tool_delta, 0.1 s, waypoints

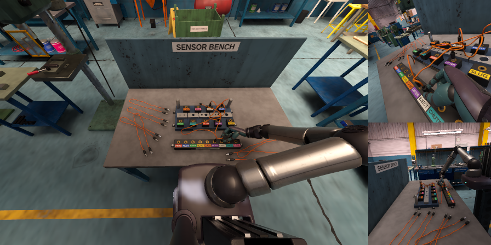R 245 702 324, -68 60 -42, -51 3 86, 0, tips 16 37 125, 16 59 126, 7 45 63, -10 43 56, -22 42 51. Base. Head 0 57. Camera 763, 0 84 54, 100 0 0

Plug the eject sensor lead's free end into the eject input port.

R491497503493497491499t502529487i505471486m500500500r500500500l500500500 B500501500 E501500
